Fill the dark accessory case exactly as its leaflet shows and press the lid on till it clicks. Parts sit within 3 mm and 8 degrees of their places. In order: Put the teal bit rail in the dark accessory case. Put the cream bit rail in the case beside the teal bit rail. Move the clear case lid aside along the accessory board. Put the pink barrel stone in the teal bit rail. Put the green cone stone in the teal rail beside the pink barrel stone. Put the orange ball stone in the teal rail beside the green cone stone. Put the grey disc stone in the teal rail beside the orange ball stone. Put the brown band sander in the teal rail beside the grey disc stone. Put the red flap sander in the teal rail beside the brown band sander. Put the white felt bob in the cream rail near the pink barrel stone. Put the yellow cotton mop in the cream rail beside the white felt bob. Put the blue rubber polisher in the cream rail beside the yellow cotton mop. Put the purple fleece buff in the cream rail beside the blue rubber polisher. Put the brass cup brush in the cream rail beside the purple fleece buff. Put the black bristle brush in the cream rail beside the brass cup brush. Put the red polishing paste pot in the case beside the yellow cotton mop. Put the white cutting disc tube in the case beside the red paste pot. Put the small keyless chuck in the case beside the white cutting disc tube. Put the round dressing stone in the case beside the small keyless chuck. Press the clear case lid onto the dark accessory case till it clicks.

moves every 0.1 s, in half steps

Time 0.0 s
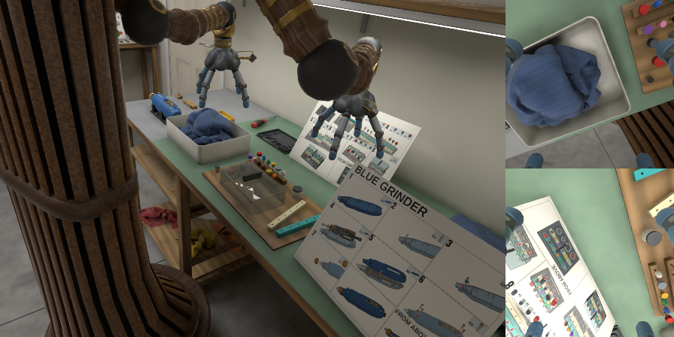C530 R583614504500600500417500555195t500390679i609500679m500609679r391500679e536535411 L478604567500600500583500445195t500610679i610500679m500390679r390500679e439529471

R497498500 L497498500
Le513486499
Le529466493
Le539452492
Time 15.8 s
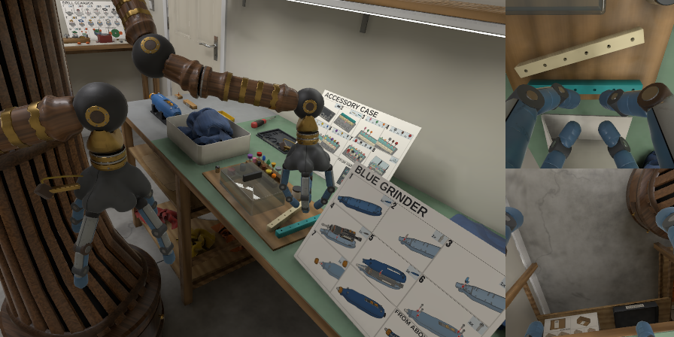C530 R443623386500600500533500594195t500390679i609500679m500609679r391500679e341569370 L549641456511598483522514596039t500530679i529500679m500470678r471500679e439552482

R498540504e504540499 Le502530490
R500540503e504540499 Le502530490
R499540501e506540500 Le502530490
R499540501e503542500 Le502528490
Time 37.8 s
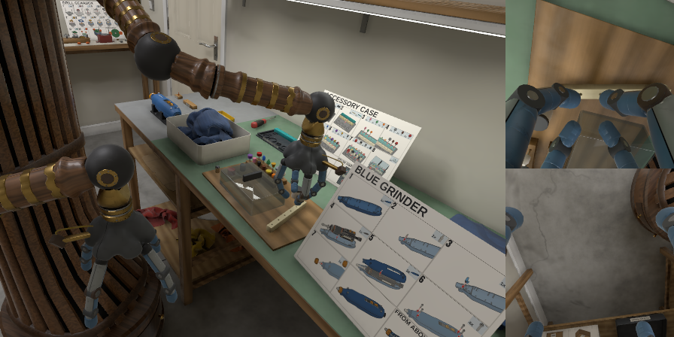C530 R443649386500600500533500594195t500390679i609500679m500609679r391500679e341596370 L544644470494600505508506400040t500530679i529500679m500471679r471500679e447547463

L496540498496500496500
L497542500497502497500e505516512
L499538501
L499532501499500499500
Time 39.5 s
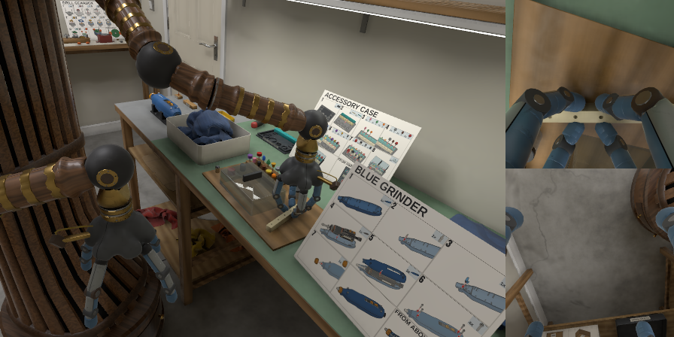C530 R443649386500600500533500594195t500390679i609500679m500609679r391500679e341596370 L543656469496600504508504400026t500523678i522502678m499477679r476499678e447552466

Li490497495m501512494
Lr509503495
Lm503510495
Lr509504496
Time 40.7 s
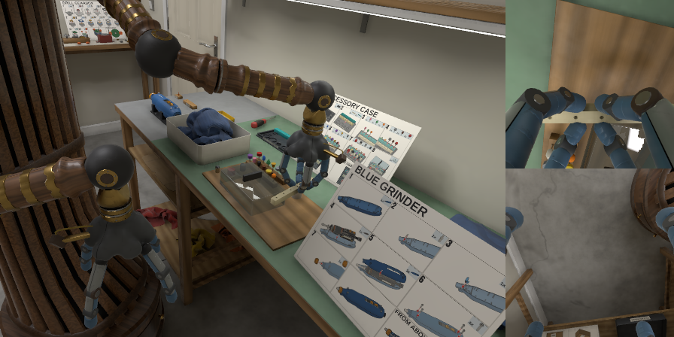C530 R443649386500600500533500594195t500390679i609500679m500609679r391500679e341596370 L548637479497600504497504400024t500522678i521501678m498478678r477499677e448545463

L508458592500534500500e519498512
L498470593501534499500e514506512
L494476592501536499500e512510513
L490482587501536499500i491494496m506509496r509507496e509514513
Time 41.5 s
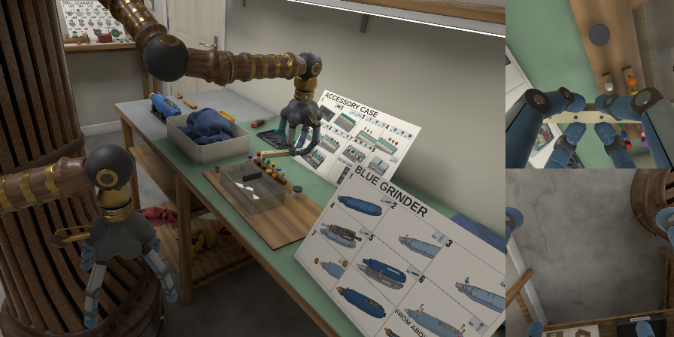C530 R443649386500600500533500594195t500390679i609500679m500609679r391500679e341596370 L546627517502600505446505416024t500522678i522501678m498478678r477499678e451549467

L483494574503536500500
L485496576503536497500
L485498576503536497500e510522523
L483500574503536500500i490494495m507509496e513520523
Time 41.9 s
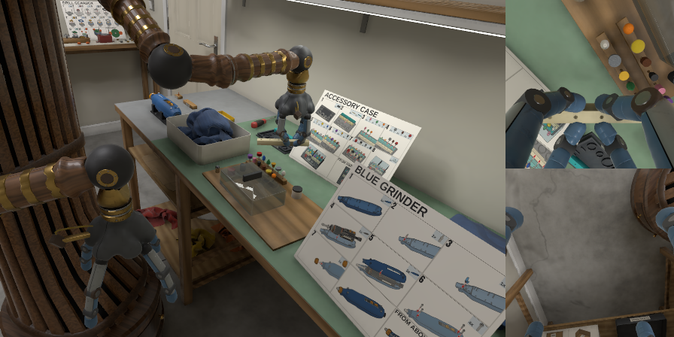C530 R443649386500600500533500594195t500390679i609500679m500609679r391500679e341596370 L543626533505600506425508434024t500522678i522501678m498478678r477499678e453554471

L483500574503534500500
L485502576503534500500
L485502576504534499500
L485504579506534500500
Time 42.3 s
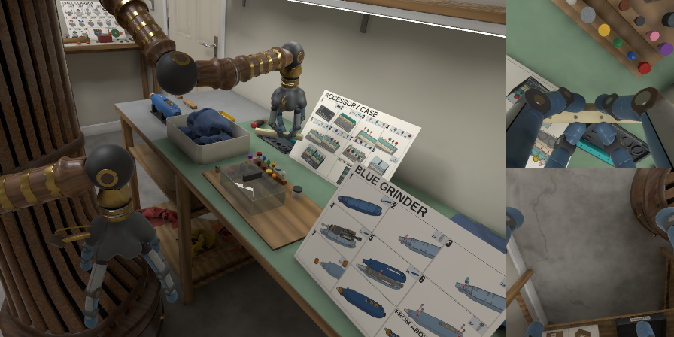C530 R443649386500600500533500594195t500390679i609500679m500609679r391500679e341596370 L540627549507599507410510457025t500522678i522501678m499478678r477499678e455561478

L486504580506536500500e516528539
L486508583504536499500e518526543
L488512586504534499500e517530549
L492518590504534499500t499492496i490493495e520534558
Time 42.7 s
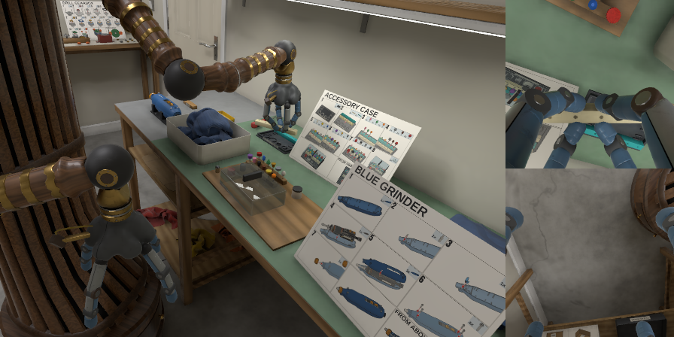C530 R443649386500600500533500594195t500390679i609500679m500609679r391500679e341596370 L538629567509599509402511483024t500522678i522501678m499478678r477499678e458567487

L498522593504536499500e522532563
L506530594504534499500e525530569
L514540590506530500500e525528572
L523548576504524499500e522522566
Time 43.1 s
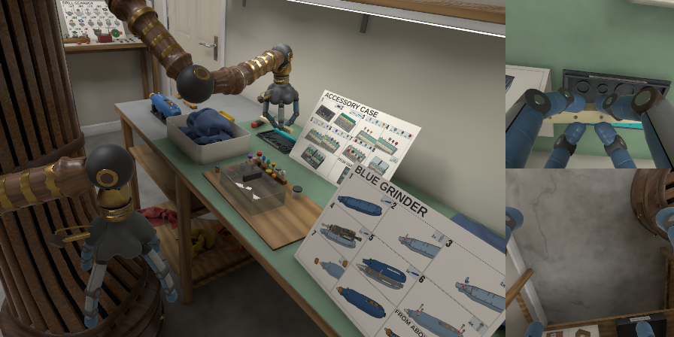C530 R443649386500600500533500594195t500390679i609500679m500609679r391500679e341596370 L539636587511599509401510509025t500522678i522501678m499478678r477499678e464574502

L529550560503518497500
L528548540501510499500
L524544524
L516538512
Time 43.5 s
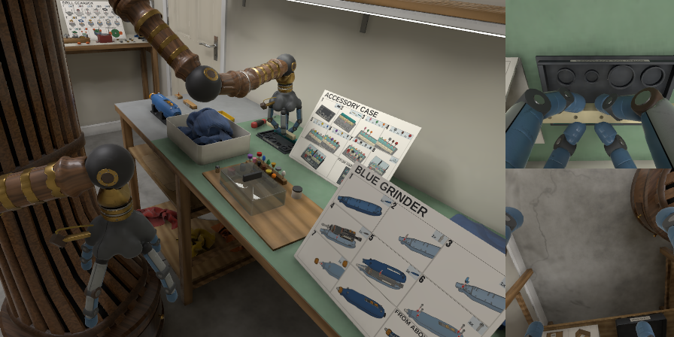C530 R443649386500600500533500594195t500390679i609500679m500609679r391500679e341596370 L545647597512599509402510518025t500522678i522501678m499478678r477499678e468577513

L508530503
L503516500
hold
L497498500501500499500
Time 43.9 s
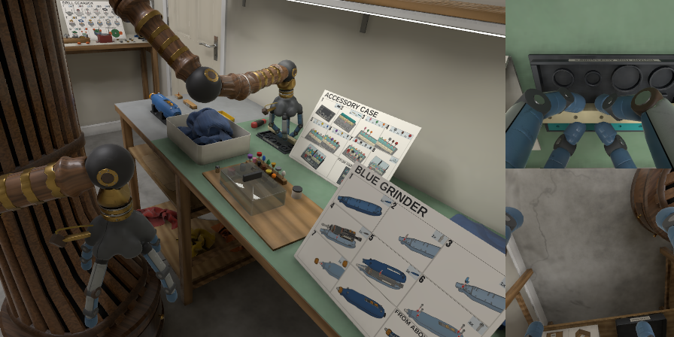C530 R443649386500600500533500594195t500390679i609500679m500609679r391500679e341596370 L547651597512599509402511517025t500522678i522501678m499478678r477499678e467578515

hold
hold
L501502501497500503500
L504506502496500504500
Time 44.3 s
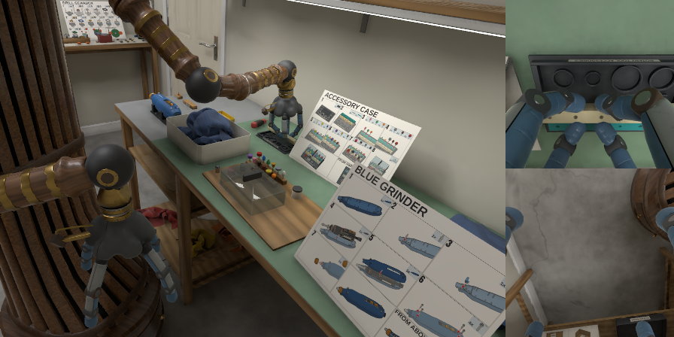C530 R443649386500600500533500594195t500390679i609500679m500609679r391500679e341596370 L547652597512599509402510518025t500522678i522501678m499478678r477499678e467578515

L506508503495500507500
L506508503497500506500
L501506504497500503500e512490511
L499506501e507494505
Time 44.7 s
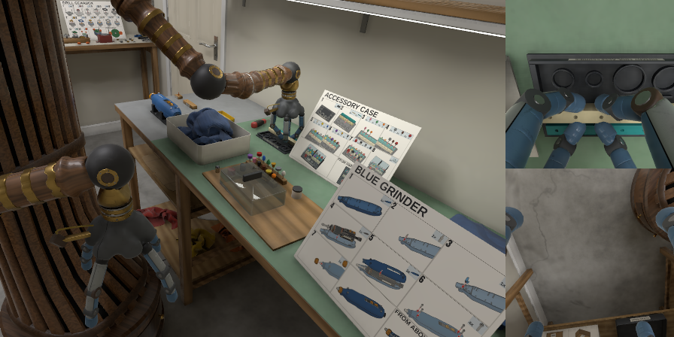C530 R443649386500600500533500594195t500390679i609500679m500609679r391500679e341596370 L548654598508600506402507517025t500522678i522501678m499478678r477499678e470576519

L497504503e503498503
L496504504
L496502504
L494502503
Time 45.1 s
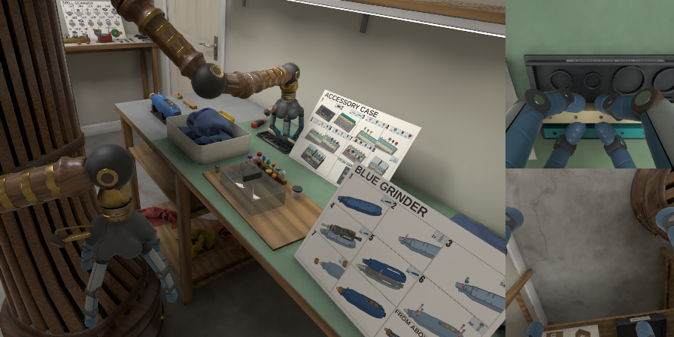C530 R443649386500600500533500594195t500390679i609500679m500609679r391500679e341596370 L548655598508600506402507517025t500522678i522501678m499478678r477499678e471576519

L496502501
L497502500
L496500498t499492496m507510495
L496500498
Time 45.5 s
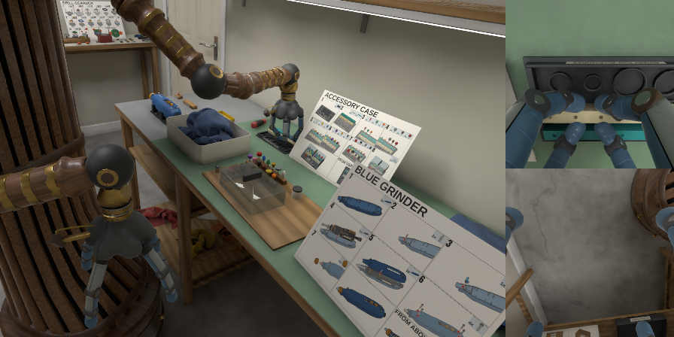C530 R443649386500600500533500594195t500390679i609500679m500609679r391500679e341596370 L547656598508600506402507517024t500522678i522501678m499478678r477499678e470576519

L496500498
L496500498
hold
L499502501
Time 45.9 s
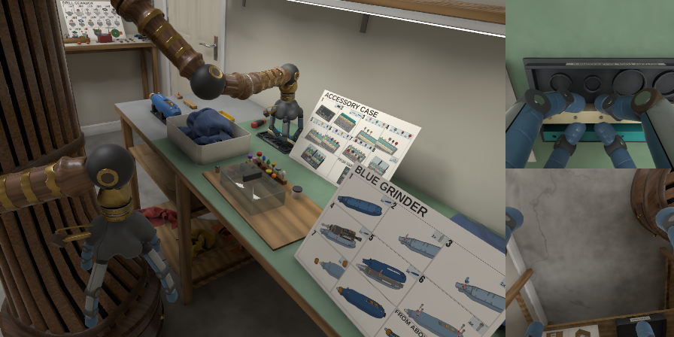C530 R443649386500600500533500594195t500390679i609500679m500609679r391500679e341596370 L547656598508599506402507517024t500522678i522501678m499478678r477499678e470576519

hold
hold
hold
hold
L496498504
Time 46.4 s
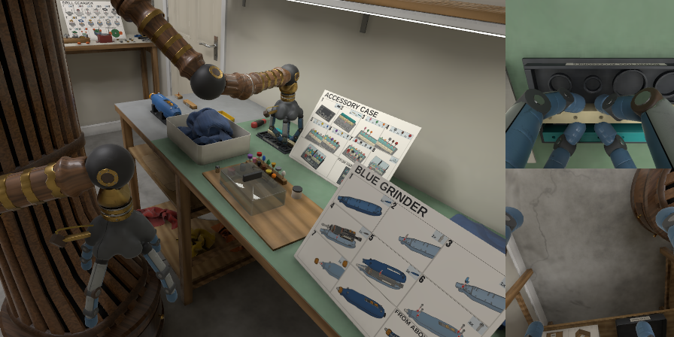C530 R443649386500600500533500594195t500390679i609500679m500609679r391500679e341596370 L547656598508600506402507517024t500522678i522501678m499478678r477499678e470576519

L493498507
L492498510
L489498512
L486498515
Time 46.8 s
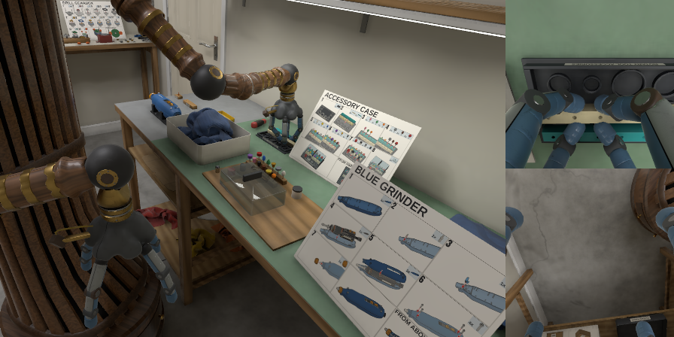C530 R443649386500600500533500594195t500390679i609500679m500609679r391500679e341596370 L547656599508599505402507518025t500521678i522500678m499477679r477498678e470577519

L486498518
L488498516
L488498516
L486500518
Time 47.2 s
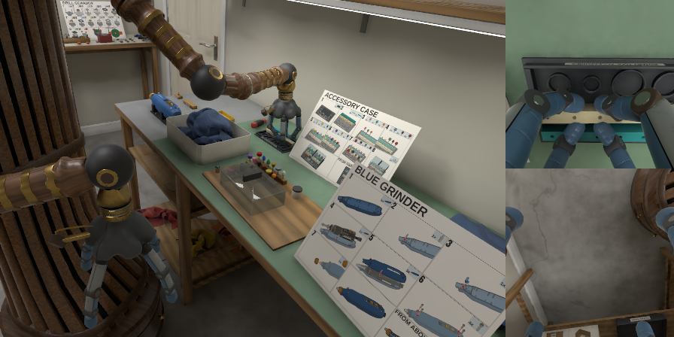C530 R443649386500600500533500594195t500390679i609500679m500609679r391500679e341596370 L545656601509600505402507518025t500521678i522500678m499477679r478498678e470577520

L486500518t499493496
L488498516
L489498515
L491498514
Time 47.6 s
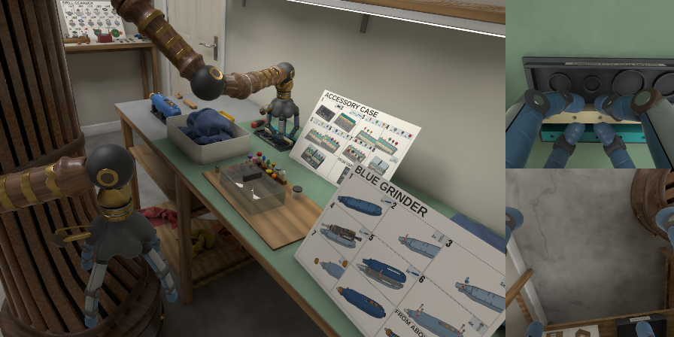C530 R443649386500600500533500594195t500390679i609500679m500609679r391500679e341596370 L543656603508600505402507517025t500521678i522500678m499477679r478498678e469578521

hold
hold
L496500504t499495497i492496496m504509496r506504497
Lt500498499i497498499m502503499r502502499
Lt500501500i501500500m500499500r499500500
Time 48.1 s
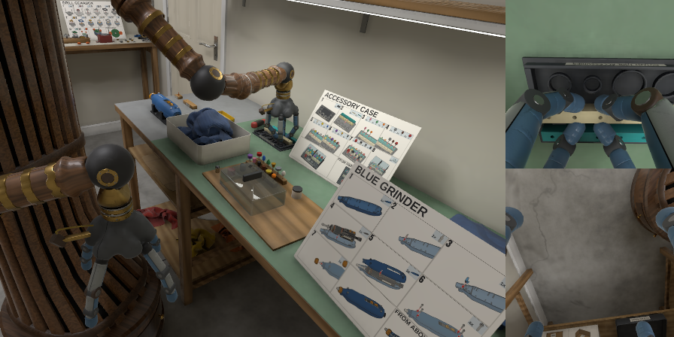C530 R443649386500600500533500594195t500390679i609500679m500609679r391500679e341596370 L543656604508600505402507517025t500522678i522500678m499477679r477498678e469578521

Lt500501500m500499500
Lm501500500
Li500499500m501500500r500501500
Lt500502500i503499500m501498500r497501500
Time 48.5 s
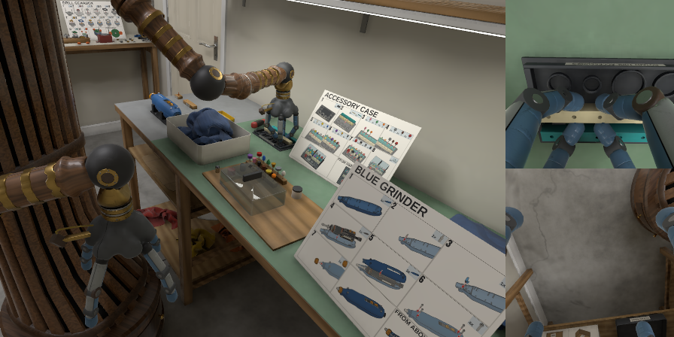C530 R443649386500600500533500594195t500390679i609500679m500609679r391500679e341596370 L543656604508600506402507517028t500523678i524500679m498475679r476497678e469578521

Lt500503499m501497499
Li503499499r497502499
Lt500501500i501500500r500501500
Lr501500500
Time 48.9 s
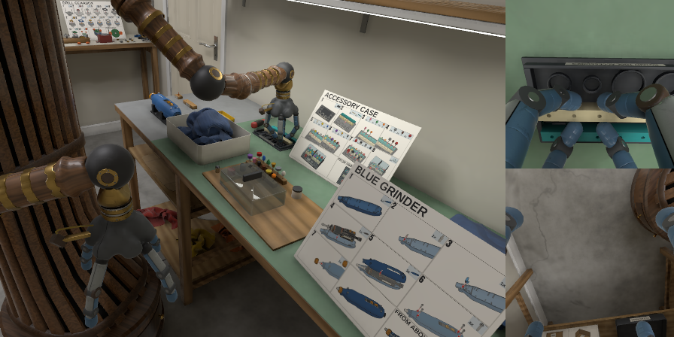C530 R443649386500600500533500594195t500390679i609500679m500609679r391500679e341596370 L543656604508600506402507517033t500526678i527500678m499473678r473499678e469578521

L499494499m500499500
L499488499i499500500
L499486501
L499488501i501500500m500500501
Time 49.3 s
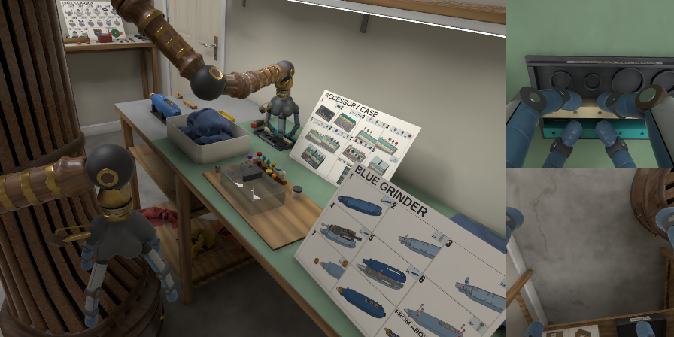C530 R443649386500600500533500594195t500390679i609500679m500609679r391500679e341596370 L543654604508600506402507517034t500526678i526500679m499472678r474498678e470578521

L499492501t500501501r499501501
hold
Lt500501501m501500500r499501501
Lt500501500r499501500
L497496500
L497478497e506490492
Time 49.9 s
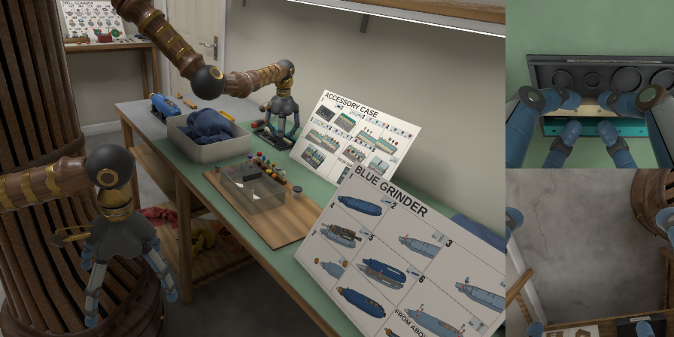C530 R443649386500600500533500594195t500390679i609500679m500609679r391500679e341596370 L543653604508600506402507517036t500528679i528500679m500472679r473500679e470578521

L496460493e508484485
L492448473e499486469
L483442451e488490451
L475444428e478494437
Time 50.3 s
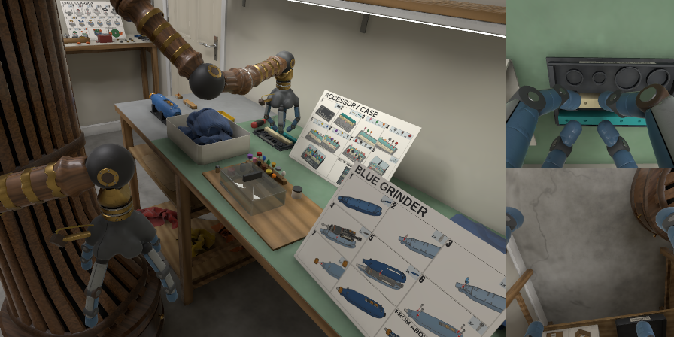C530 R443649386500600500533500594195t500390679i609500679m500609679r391500679e341596370 L541643598509599506402508517036t500528679i528500679m500472679r472500679e469575513

L472450412500500503500e470496430
L471458405498502504500e464496430
L471464402e460494431
L470468401497502506500e458492433
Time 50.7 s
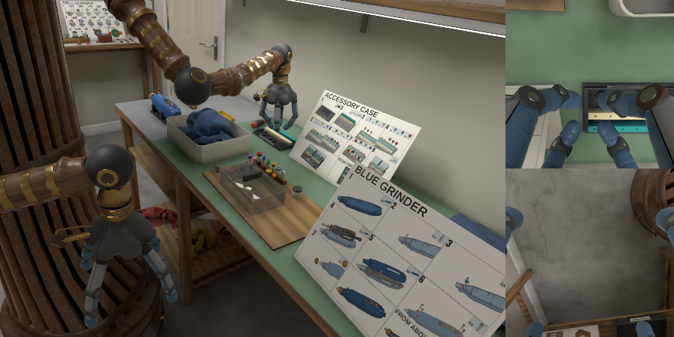C530 R443649386500600500533500594195t500390679i609500679m500609679r391500679e341596370 L535633578508600506402507518036t500528679i528500679m500472679r472500679e460575497

L470470398e458490436
L470472398497502506500e455490438
L473472398e455488441
L473472398496502504500e456484442
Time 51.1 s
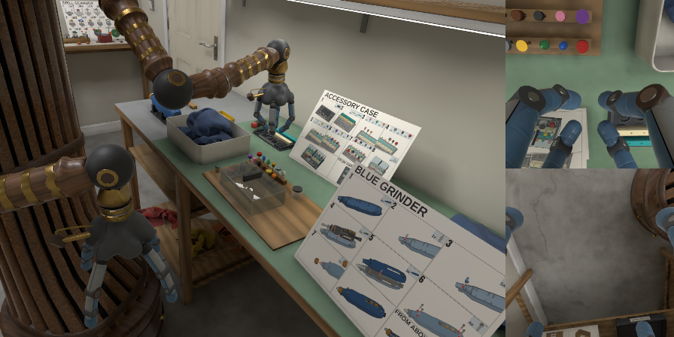C530 R443649386500600500533500594195t500390679i609500679m500609679r391500679e341596370 L529627555506600504402505519036t500528679i528500679m500472679r472500679e449573483

L473472398497502506500e456482445
L474472400497502506500e458474444
L474472400e462448431
L473478398496502504500e460446434
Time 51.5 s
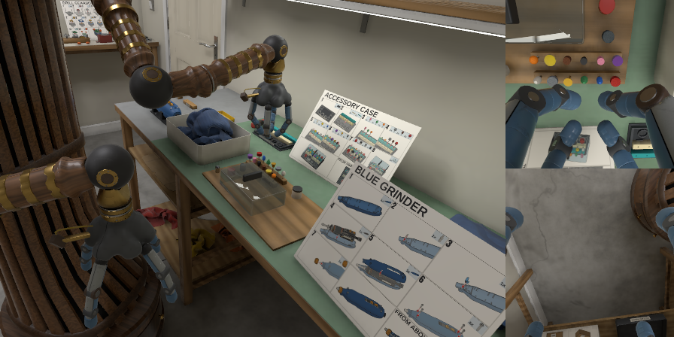C530 R443649386500600500533500594195t500390679i609500679m500609679r391500679e341596370 L523621532503600502402503521036t500528679i528500679m500472679r472500679e438566469

L471480397e450464448
L468488399498502504500e443480457
L465494402e442482463
L468502408498500504500
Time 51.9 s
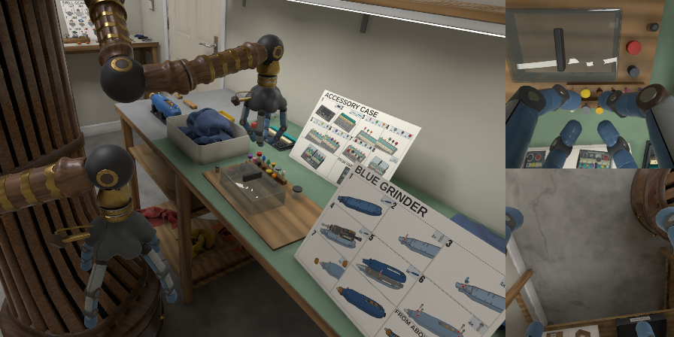C530 R443649386500600500533500594195t500390679i609500679m500609679r391500679e341596370 L516618509501600501402501522036t500528679i528500679m500472679r472500679e425561458

L472510418
L478524437
L482532457
L490534477
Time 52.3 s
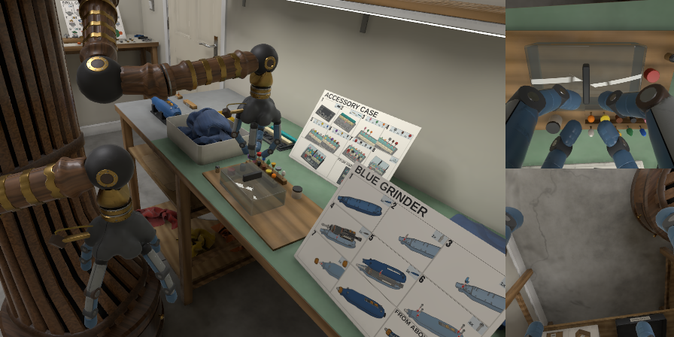C530 R443649386500600500533500594195t500390679i609500679m500609679r391500679e341596370 L511623494500600501402500521036t500528679i528500679m500472679r472500679e415561455

L495532491
L497520500
hold
hold
hold
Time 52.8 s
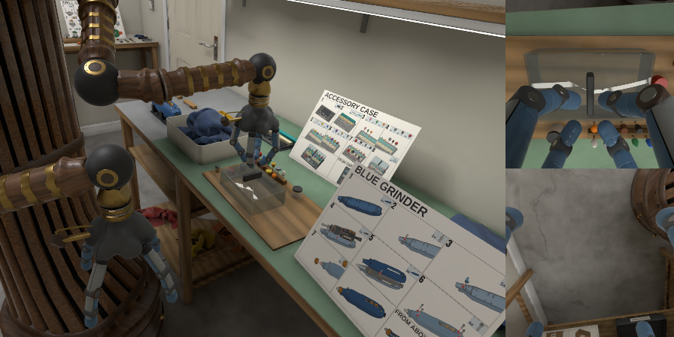C530 R443649386500600500533500594195t500390679i609500679m500609679r391500679e341596370 L510627493500600501402500521036t500528679i528500679m500472679r472500679e413563456

hold
hold
L500498506
hold
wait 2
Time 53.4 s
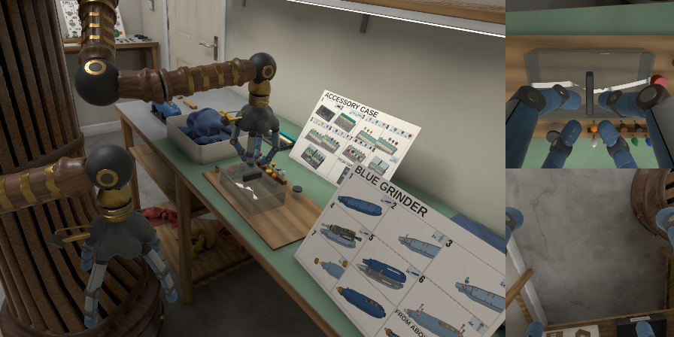C530 R443649386500600500533500594195t500390679i609500679m500609679r391500679e341596370 L510627493500600501402500521036t500528679i528500679m500472679r472500679e413563456

L499514501e503500500
L500528503e500506503
L498538504e500512508
L498544504
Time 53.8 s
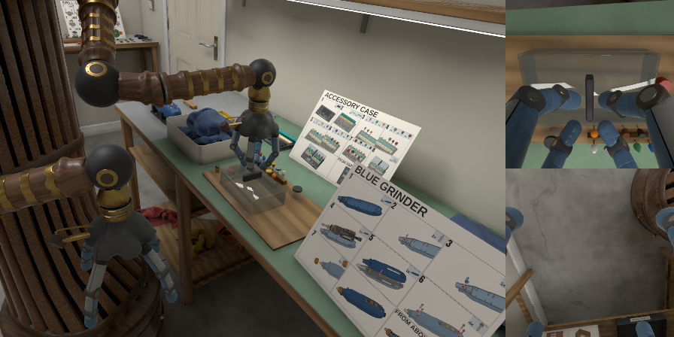C530 R443649386500600500533500594195t500390679i609500679m500609679r391500679e341596370 L510633493500600501402500521036t500528679i528500679m500472679r472500679e413564457

L499542501499500499500
L499536501
L497526503
L498518504
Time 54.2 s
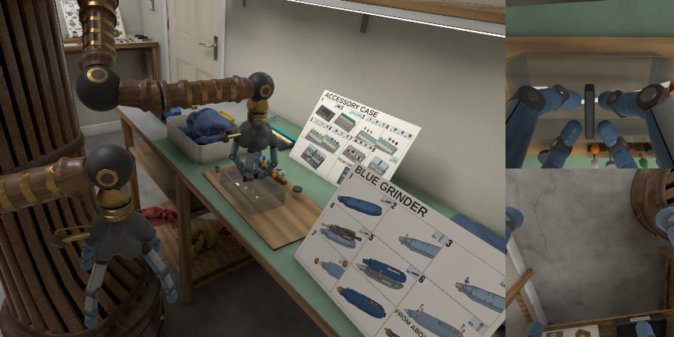C530 R443649386500600500533500594195t500390679i609500679m500609679r391500679e341596370 L510641493500600500402500521036t500528679i528500679m500472679r472500679e412568459

L499510501
hold
hold
Lt500498500i498500500m500503500r502500500
Lt500495500i495500500m500505500r504500500
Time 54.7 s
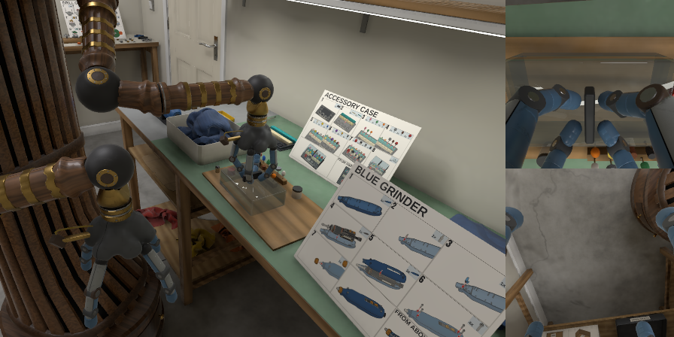C530 R443649386500600500533500594195t500390679i609500679m500609679r391500679e341596370 L510642493500600500402500521035t500527679i527500679m500472679r473500679e412568459

Lm500505500r504500500
Lt500495500i495500500m500506500r505500500
Lt500495500i495500500m500506500r505500500
Lt500495500i495500500m500506500r505500500
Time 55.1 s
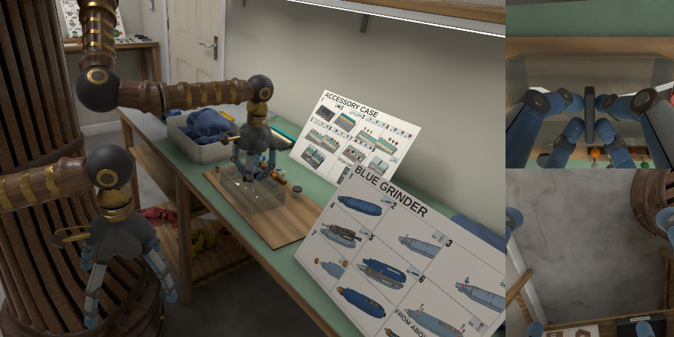C530 R443649386500600500533500594195t500390679i609500679m500609679r391500679e341596370 L510642493500600500402500521023t500521679i522500679m500479679r478500679e412568459

Lt500499500i495500500m500506499r505500500
Lt500496498i495500498m500506497r505500498
Lt500489494i484501491m500517490r515500491
Lt500482489i475501484m499526483r525500484
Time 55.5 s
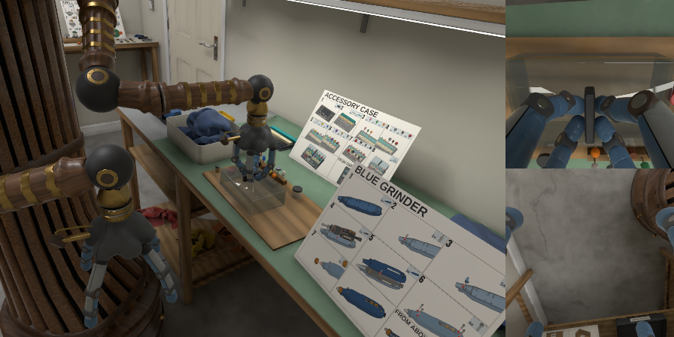C530 R443649386500600500533500594195t500390679i609500679m500609679r391500679e341596370 L510642493500600500402500522016t500519678i518499678m502483678r482501678e412568459

Lt500480488i473501482m498528482r526499483
Lt500482489i474503483m497525484r523497485
Li476505484r522495486
Li477507484r521494486
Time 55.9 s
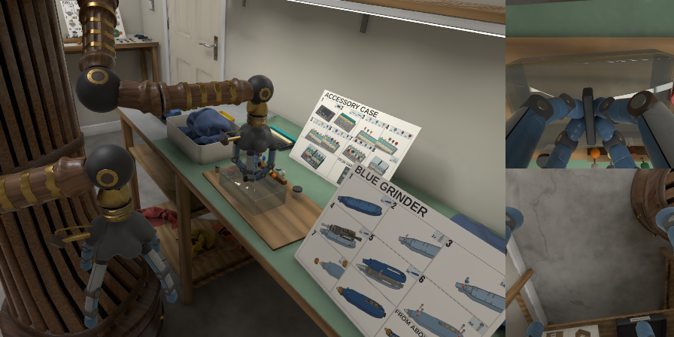C530 R443649386500600500533500594195t500390679i609500679m500609679r391500679e341596370 L510643493500600500402500521013t500517677i516496677m502485677r485503676e412568459

Lm496524484
L500494503
L500480500i477508484r521492486
L500464494
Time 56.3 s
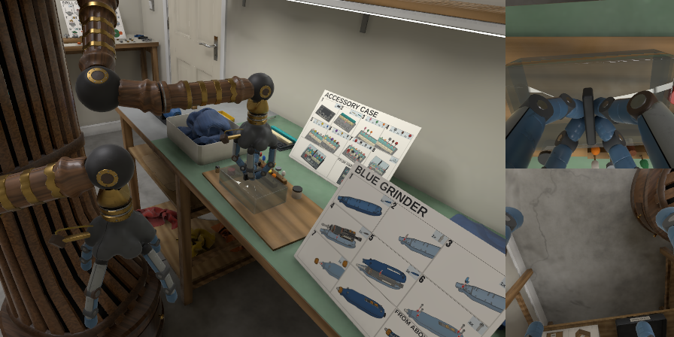C530 R443649386500600500533500594195t500390679i609500679m500609679r391500679e341596370 L510640493500600500402500521013t500517677i516497677m502485677r484503676e412568459

L505452479i477509484e509472483
L512448460
L522454437i477510484r521491486
L531466424
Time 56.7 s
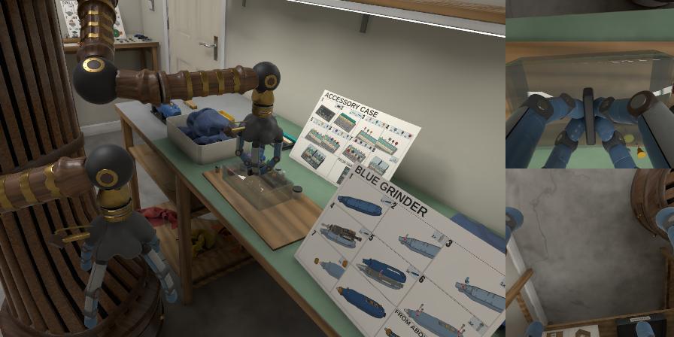C530 R443649386500600500533500594195t500390679i609500679m500609679r391500679e341596370 L513631484500600500402500521013t500517677i516497677m502485677r485503676e413562455

L538486420i477511484m495524484r521490486
L539502421e530474494
L535518431i476512484m494524485r521489486e528482499
L531528442e528492504
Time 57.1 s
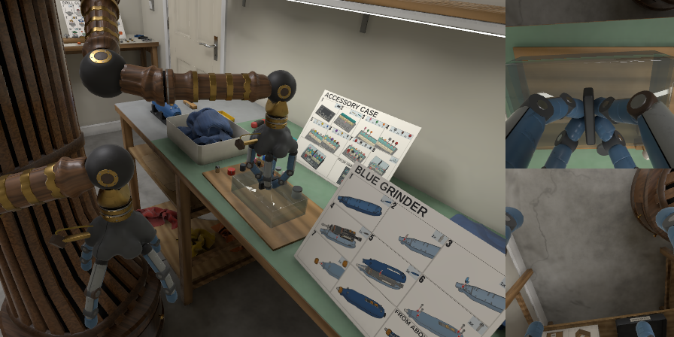C530 R443649386500600500533500594195t500390679i609500679m500609679r391500679e341596370 L523633465500600501402499521013t500517677i516497677m502485677r484503676e418556454

L522536459i476513484
L513536472
L506534489t501482489i476514483r521488486
L502528496
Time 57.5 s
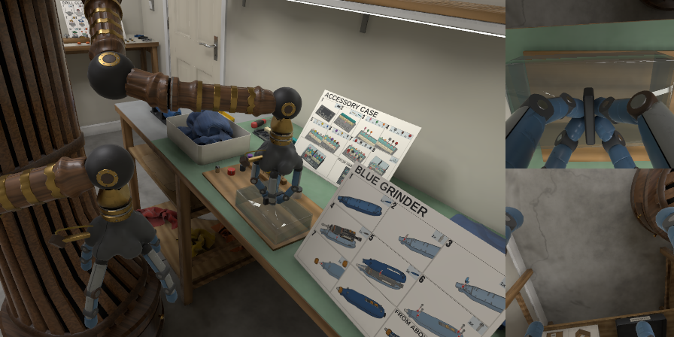C530 R443649386500600500533500594195t500390679i609500679m500609679r391500679e341596370 L526641459500600501402500521013t500517677i516497677m502484677r484503676e422558456

L499514501
Lt501482489i476515483m493524484r521487486
hold
L499498501t501482489i476516483m492524484r521486486
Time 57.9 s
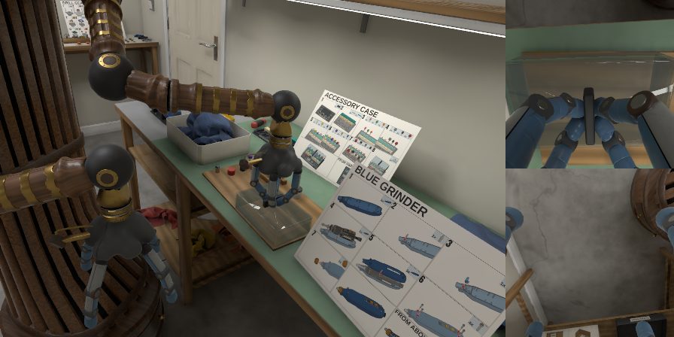C530 R443649386500600500533500594195t500390679i609500679m500609679r391500679e341596370 L526642459500600500402500521013t500517677i516497677m502484677r484502676e422559456

L500500503t501486492i480509487m496518489r517494490
Lt500495498i493504497m498506497r506496497
Lt500501500i501500500m500499500r499500500
Li501500500m500499500
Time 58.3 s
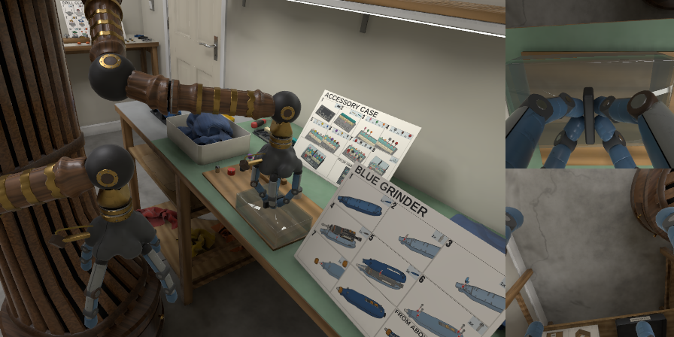C530 R443649386500600500533500594195t500390679i609500679m500609679r391500679e341596370 L526642459500600500402500521016t500519678i518496678m503483678r483503677e422559456

Lt500502499i501501499m499499499r498499499
Lt500502499i502501499m499498499r498499499
Lt500506500i506502500m499493500r494498500
Lt500508501i509503501m498490501r490497502
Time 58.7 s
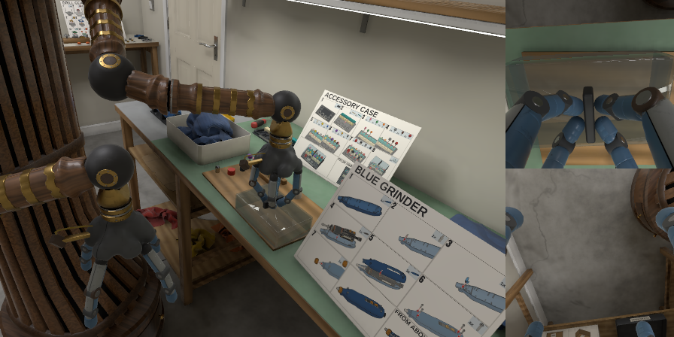C530 R443649386500600500533500594195t500390679i609500679m500609679r391500679e341596370 L526642459500600500402500521025t500523678i522497677m502479677r479502676e422559456

Lt500506501i508503501m498492501
Lm498496501r495499502
L499496501i502501501
L497478503
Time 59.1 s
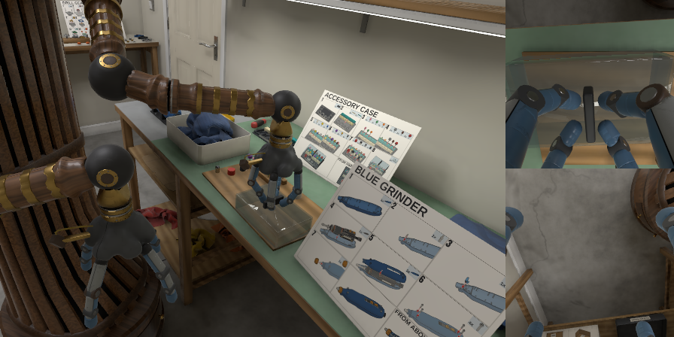C530 R443649386500600500533500594195t500390679i609500679m500609679r391500679e341596370 L526641459500600500402500521035t500527678i528500679m500473678r472501679e422559456

L497460506t500498500i499500500m500502500r502499500
L496448520t500496500i495500500m500504500r505499500e503478489
L492446539
L488452565t500496500i495500500m500504500r505500500
